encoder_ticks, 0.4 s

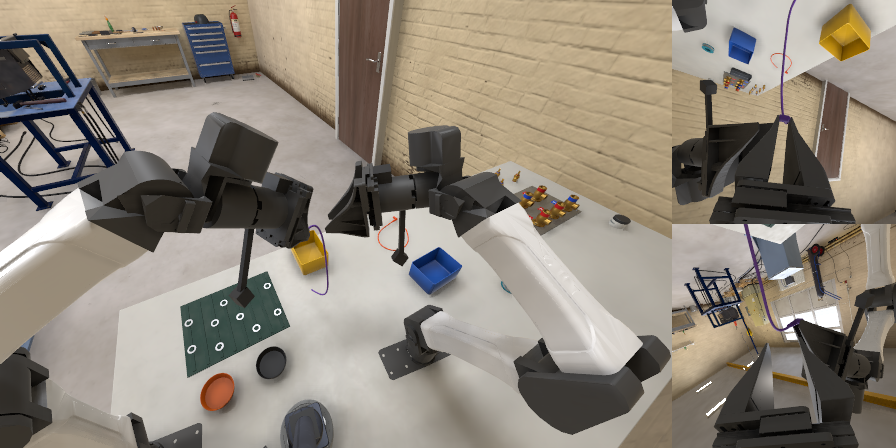R joints 9 -43 113 43 35 -12, 233 -137 332, 40 89 -22, -90 43 11, 38. L joints 68 4 66 58 97 7, 229 -76 324, 40 -68 -61, 85 53 -3, 13. Camera -83 -28 650, 68 -25 -69, -34 -94 0
2148,1555,3330,2537,2446,1914,38,2818,2092,2798,2712,3147,2133,13

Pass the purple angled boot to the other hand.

2369,1709,3050,2724,2519,1802,31,2750,2001,2746,2813,2903,1958,11
